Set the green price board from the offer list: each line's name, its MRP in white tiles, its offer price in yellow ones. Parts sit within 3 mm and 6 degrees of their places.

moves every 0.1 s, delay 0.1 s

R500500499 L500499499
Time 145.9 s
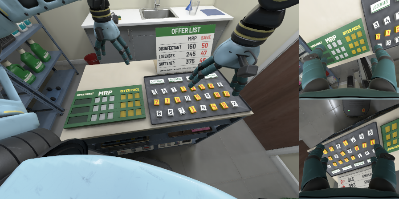C555 R551558307500600500404500527112t519434631i519566631m481566631r481434631e607517256 L462562352500600500596500473112t519566631i519434631m481434631r481566631e406519301 E515555

B500500503
B499499510
B497498520
R500499498 B496497530
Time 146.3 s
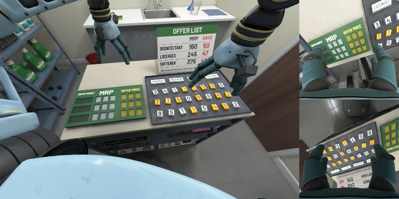C555 R551558307500600500404500527112t519434631i519566631m481566631r481434631e607517255 L462562352500600500596500473112t519566631i519434631m481434631r481566631e406519301 E515555

B495496539
B494495548
B493494556
B492493563
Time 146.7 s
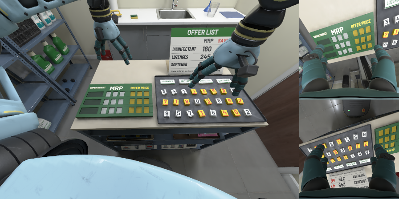C555 R551558307500600500404500527112t519434631i519566631m481566631r481434631e608517254 L462562352500600500596500473112t519566631i519434631m481434631r481566631e408519303 E515555

B491492569
B491492574
B490492578
B490491580
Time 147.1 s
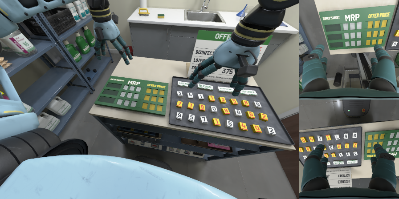C555 R551558307500600500404500527112t519434631i519566631m481566631r481434631e608517253 L462562352500600500596500473112t519566631i519434631m481434631r481566631e408519304 E515555

B490491581
B490491581
B490491580
B490492578
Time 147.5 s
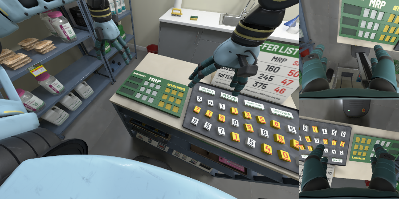C555 R551558307500600499404500527112t519434631i519566631m481566631r481434631e608517253 L462562352500600500596500473112t519566631i519434631m481434631r481566631e408519304 E515555

B491492574
B492493569
B492493563
B493494555
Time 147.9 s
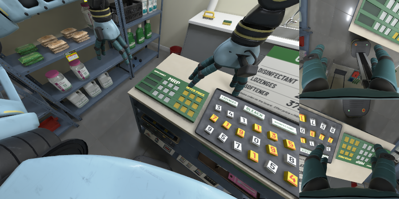C555 R551558307500600500404500527112t519434631i519566631m481566631r481434631e608517254 L462562352500600500596500473112t519566631i519434631m481434631r481566631e408519304 E515555

B494495547
B495496539
B496497530
B498498519
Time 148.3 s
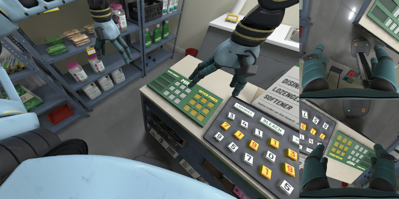C555 R551558307500600500404500527112t519434631i519566631m481566631r481434631e607517256 L462562352500600500596500473112t519566631i519434631m481434631r481566631e406519301 E515555

B499499509
L501500499
hold
hold
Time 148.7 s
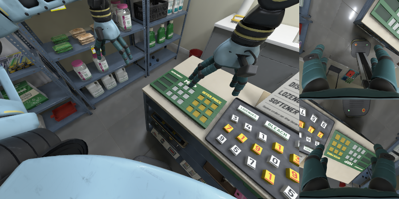C555 R551558307500600500404500527112t519434631i519566631m481566631r481434631e607517256 L462562352500600500596500473112t519566631i519434631m481434631r481566631e406519301 E515555

hold
hold
E489500
E464500
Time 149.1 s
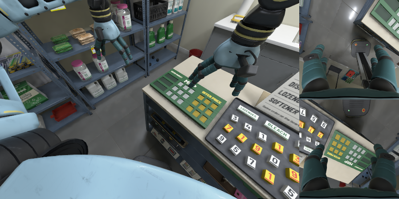C555 R551558307500600500404500527112t519434631i519566631m481566631r481434631e607517256 L462562352500600500596500473112t519566631i519434631m481434631r481566631e406519301 E515555

E430499
E398499
E374499
E363499
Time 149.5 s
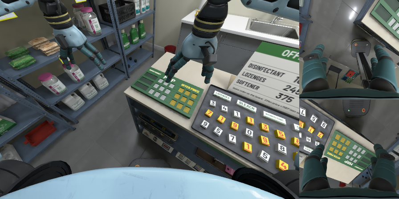C555 R527558319500600500400500497112t519434631i519566631m481566631r481434631e595517287 L428562335500600500600500503112t519566631i519434631m481434631r481566631e390519270 E498555

E367499
E385499
E417499
hold
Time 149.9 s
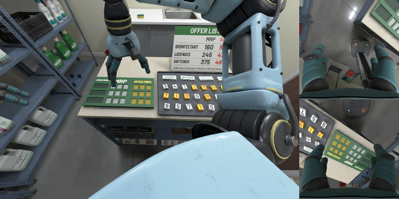C554 R478558320500600500416500445112t519434631i519566631m481566631r481434631e553517329 L386562283500600500584500555112t519566631i519434631m481434631r481566631e387520207 E466554

hold
hold
hold
hold
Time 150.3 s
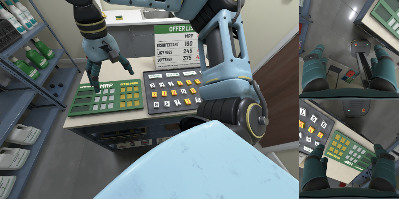C554 R468558317500600500423500436112t519434631i519566631m481566631r481434631e542517334 L381562270500600500577500564112t519566631i519434631m481434631r481566631e390520194 E460554

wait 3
R499501500500501502500
R494502503500503505500
R488504506500506509500
R481504509499509514500
R475505513499512520500
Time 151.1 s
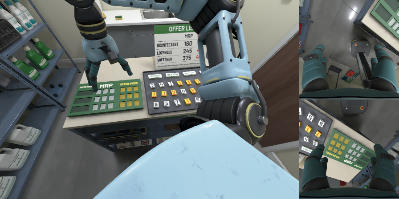C554 R466559318495600500421496439112t519434631i519566631m481566631r481434631e542518334 L381562270500600500577500564112t519566631i519434631m481434631r481566631e390520194 E460554

R469503517498514525500
R464500520498516529500
R461495524497518534500
R460489527495519538500
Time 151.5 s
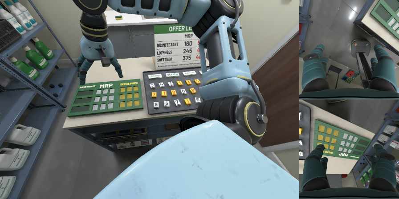C554 R455560324469595501416473452112t519434631i519566631m481566631r481434631e546522336 L381562270500600500577500564112t519566631i519434631m481434631r481566631e390520194 E460554

R461481530494518542500
R465472530493516546500
R473463529492513549500
R483455525490509551500
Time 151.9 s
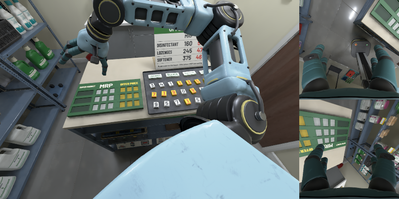C554 R438553336425566507435428475112t519434631i519566631m481566631r481434631e556532338 L381562269500600500577500564112t519566631i519434631m481434631r481566631e390520194 E460554

R496449518490503552500
R510445509492497551500e535525494
R525442501500490550500e535524491
R537445493515485545500e533521489
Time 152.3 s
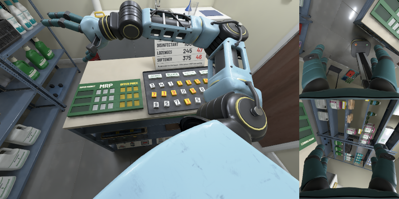C554 R435537342402519507480403486112t519434631i519566631m481566631r481434631e565539338 L381562269500600500577500564112t519566631i519434631m481434631r481566631e390520194 E460554

R544456487531483537500e531517488
R546475480544483526500e526512488
R544498476551484516500e523509488
R541523475554484507500e521509489
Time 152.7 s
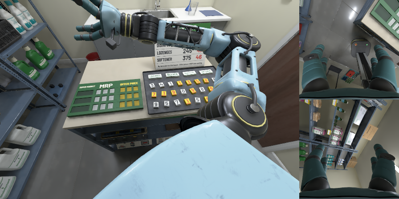C554 R450519337405473483532417454112t519434631i519566631m481566631r481434631e578546332 L381562270500600500577500564112t519566631i519434631m481434631r481566631e390520194 E460554

R540545478554484497500e519507488
R541565486553484487500
R545579497550485478500
R550588510546488471500
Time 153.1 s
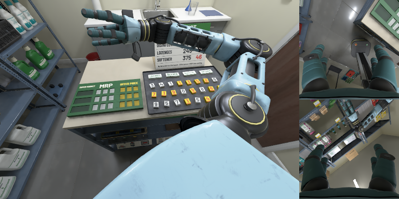C554 R463532330410492457542453422112t519434631i519566631m481566631r481434631e584548328 L381562270500600500577500564112t519566631i519434631m481434631r481566631e390520194 E460554

R557591523542491465500
R564588534537494461500
R571580542533497458500
R577569546529501457500
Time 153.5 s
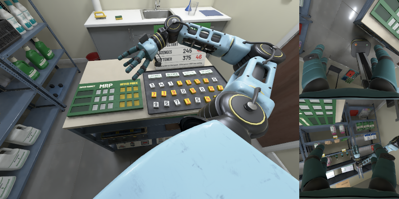C554 R482564336423547456540481410112t519434631i519566631m481566631r481434631e590549323 L381562270500600500577500564112t519566631i519434631m481434631r481566631e390520194 E460554

R580557546525504458500
R580543544521506460500
R577531539518507463500
R571521533515508467500
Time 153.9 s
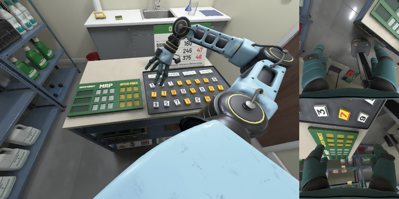C554 R509587352456587478531492405112t519434631i519566631m481566631r481434631e594549319 L381562270500600500577500564112t519566631i519434631m481434631r481566631e390520194 E460554

R563513527513508471500
R553507520510508476500
R541502515507506481500
R529500509505504487500
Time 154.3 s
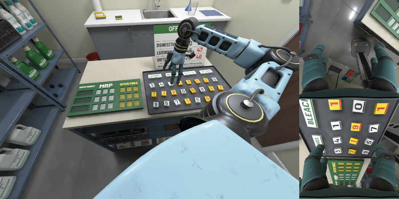C554 R535593364491600496519498402112t519434631i519566631m481566631r481434631e597549315 L380562270500600500577500564112t519566631i519434631m481434631r481566631e390520194 E460554

R516500505503502492500
R507499501
hold
hold
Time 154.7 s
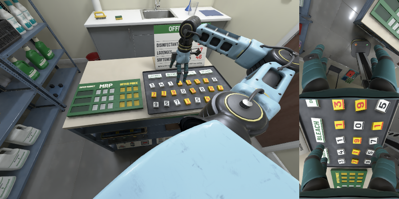C554 R541594366500600500516500401112t519434631i519566631m481566631r481434631e597549315 L380562270500600500577500564112t519566631i519434631m481434631r481566631e390520194 E460554

hold
hold
hold
R500499498
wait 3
R503501501t500504500i500495500m500495500r500505500
R507502505t500512500i500488500m500488500r500512500
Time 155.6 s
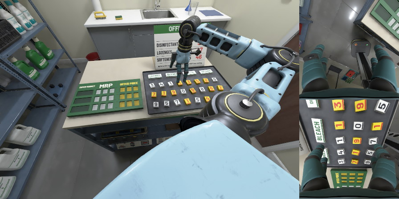C554 R541593366500600500516500401112t519434631i519566631m481566631r481434631e597549315 L380562270500600500577500564112t519566631i519434631m481434631r481566631e390520194 E460554

R511504509t500512500i500488500m500488500r500512500
R514506513t500511500i500489500m500489500r500511500
R518508517t500511500i500489500m500489500r500511500
R522509521t500511500i500489500m500489500r500511500
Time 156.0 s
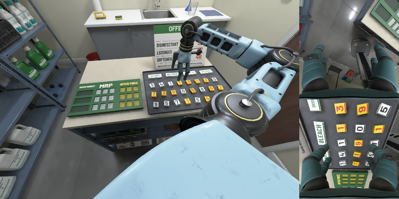C554 R544595369500600500516500401091t519447631i519554631m481554631r481446631e597549315 L380562270500600500577500564112t519566631i519434631m481434631r481566631e390520195 E460554

R525510524t500511500i500489500m500489500r500511500
R527511525501501500500t500511500i500489500m500489500r500511500
R528512526t500511500i500489500m500489500r500511500
R528512526t500505500i500490500m500490500r500510500
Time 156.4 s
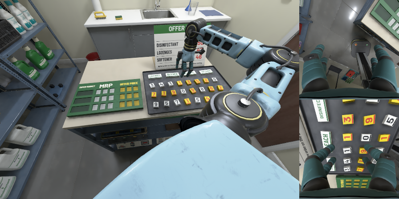C554 R552598377500600499516499401064t519461631i519541632m481541632r481459632e597549315 L380562270500600500577500564112t519566631i519434631m481434631r481566631e390520194 E460554

R528512526t500504500i500496500m500496500r500504500
R527512527
R527512527t500508498i500491498m500491498r500509498
R527513527t500501499i500499499m500499499r500501499
